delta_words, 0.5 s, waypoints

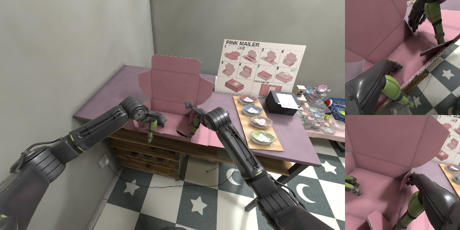R 88 536 479, -41 90 13, 32 1 95, 96, tips 5 -27 113, 10 129 107, 2 107 124, -13 113 118, -27 107 101. L -76 546 442, -1 99 -13, -42 -12 -90, 96, tips 14 10 124, 21 -103 125, 0 -109 123, -13 -104 121, -27 -100 105. Base. Head 3 46. Camera 1369, 0 70 71, 100 0 0

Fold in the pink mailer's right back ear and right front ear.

R left 25 down 1 away 2 ccw 1t510508504i509491506m502498500r500501500l499504497 L right 1 down 22 near 9 tipnear 5 cw 1 tipleft 1t501500500i500500500m508499503r500500500l499498498 B500500501
